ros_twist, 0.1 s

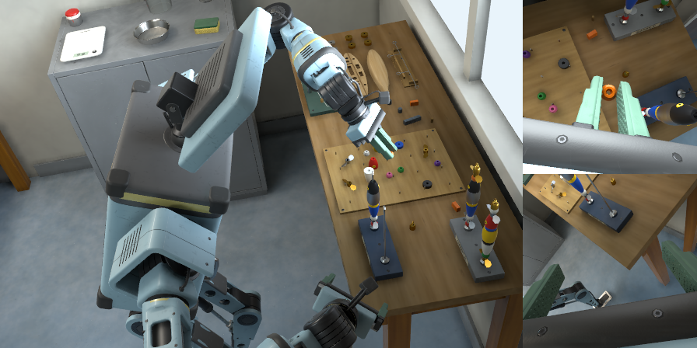R 418 -276 1072, 27 75 -60, 83 -50 -26, 110. L 541 139 1070, 56 -27 -78, -45 -89 -1, 17. Base. Camera 392 -972 2126, -12 71 -70, 99 1 -15

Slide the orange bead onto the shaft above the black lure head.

right_twist: {linear: {x: 0.000, y: 0.000, z: 0.000}, angular: {x: 0.00, y: 0.00, z: 0.00}}
right_gripper: {position: 0.110}
left_twist: {linear: {x: -0.085, y: -0.151, z: 0.137}, angular: {x: 0.01, y: -0.02, z: 0.40}}
left_gripper: {position: 0.014}
cmd_vel: {linear: {x: 0.000, y: 0.000}, angular: {z: 0.00}}
